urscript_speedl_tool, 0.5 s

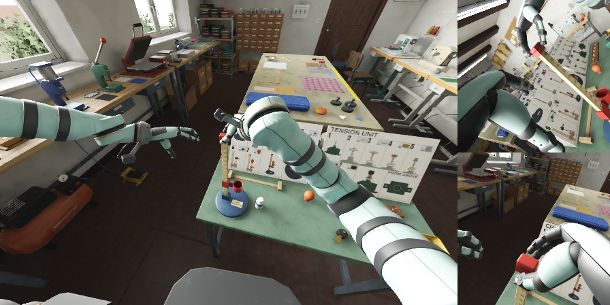R -13 284 365, -56 81 19, 25 -5 97, 34, tips 13 16 104, 18 62 105, 4 62 105. L -146 340 375, 41 89 18, -82 45 -36, 81, tips 13 10 103, 18 -89 104, 3 -89 105. Base. Camera 666, 0 70 72, 100 1 0

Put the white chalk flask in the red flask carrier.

speedl(in_tool([-0.090, -0.007, -0.088, 0.00, 0.00, 0.00]), a=5) # right
rq_move(109) # right
set_thumb([-0.002, -0.011, 0.000]) # right
set_index([0.000, 0.010, 0.000]) # right
set_middle([0.001, 0.014, 0.000]) # right
speedl(in_tool([0.001, 0.000, 0.000, 0.00, 0.00, 0.00]), a=5) # left
rq_move(0) # left
set_thumb([0.000, 0.000, 0.000]) # left
set_index([0.000, 0.000, 0.000]) # left
set_middle([0.000, 0.000, 0.000]) # left
set_base([0.000, 0.000, 0.000])
